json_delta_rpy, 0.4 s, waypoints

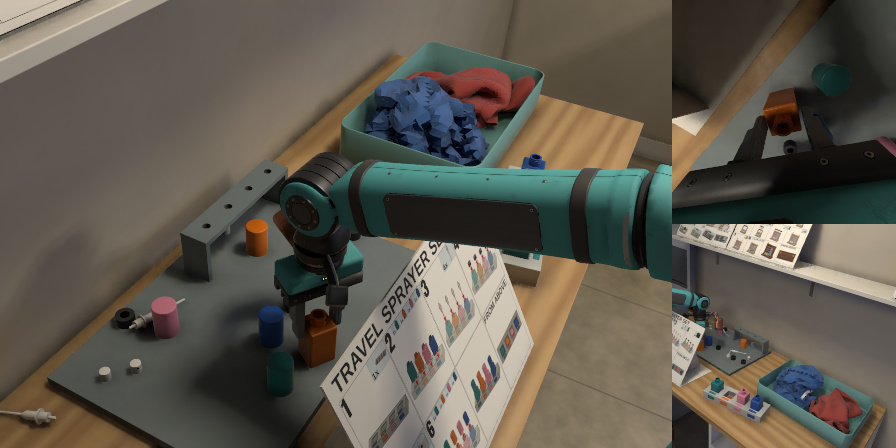R 521 71 87, 0 0 -100, 35 94 0, 47. Base. Camera 78 595 824, 48 -61 -63, -75 -65 5

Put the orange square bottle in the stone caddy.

{"arm": {"position": {"x": -0.3, "y": -0.1, "z": 12.8}, "grip": 0.32}, "base": {"forward": -0.4, "left": 0.0, "turn_left": 0.0}}
